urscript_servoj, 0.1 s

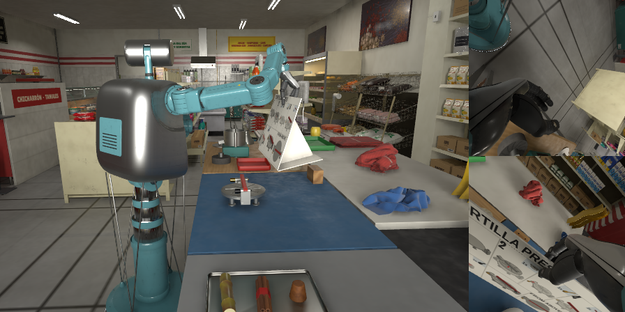R joints 109 67 -69 90 -106 115 -117, 459 -456 408, -19 21 -96, 65 -71 -28, 0, tips 14 40 124, 24 51 125, 6 52 125. L joints 101 -1 -124 120 81 -113 -15, 348 180 190, 65 76 1, 22 -19 96, 29, tips 15 -25 124, 24 -69 125, 6 -69 126. Torso joints 330. Base. Camera -802 -1254 504, 73 64 -23, 66 -75 -1
servoj([1.9048, 1.1738, -1.2016, 1.5752, -1.8505, 2.0048, -2.0505]) # right
rq_move(255) # right
set_thumb([0.014, 0.040, 0.124]) # right
set_index([0.024, 0.051, 0.125]) # right
set_middle([0.006, 0.052, 0.125]) # right
servoj([1.7706, -0.0230, -2.1706, 2.0945, 1.4159, -1.9665, -0.2659]) # left
rq_move(177) # left
set_thumb([0.015, -0.025, 0.124]) # left
set_index([0.024, -0.069, 0.125]) # left
set_middle([0.006, -0.069, 0.126]) # left
set_torso([0.330])
set_base([0.000, 0.000, 0.0000])

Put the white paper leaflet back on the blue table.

servoj([1.9055, 1.1744, -1.2007, 1.5731, -1.8505, 2.0048, -2.0525]) # right
rq_move(254) # right
set_thumb([0.020, 0.076, 0.104]) # right
set_index([0.018, 0.032, 0.115]) # right
set_middle([0.005, 0.034, 0.113]) # right
servoj([1.7699, -0.0242, -2.1702, 2.0921, 1.4173, -1.9672, -0.2661]) # left
rq_move(176) # left
set_base([0.001, 0.003, 0.0312])
